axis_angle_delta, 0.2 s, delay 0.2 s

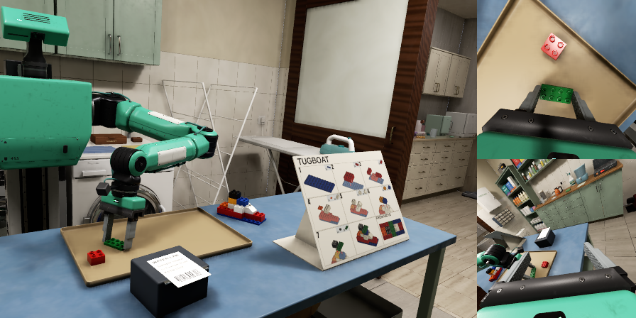R 570 -210 227, 83 48 -27, 39 -86 -33, 110. L 599 99 20, 9 -16 -98, -90 -44 -1, 63. Base. Camera 1438 -189 431, -77 61 -20, 61 79 8

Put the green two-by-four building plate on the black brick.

right position: 0.0 0.0 0.0; rotation: -0.55 -0.83 0.00 0.1
left position: 0.0 0.2 3.8; rotation: 0.03 0.14 0.99 0.6; gripper: 5.3
base: 0.0 0.0 0.0
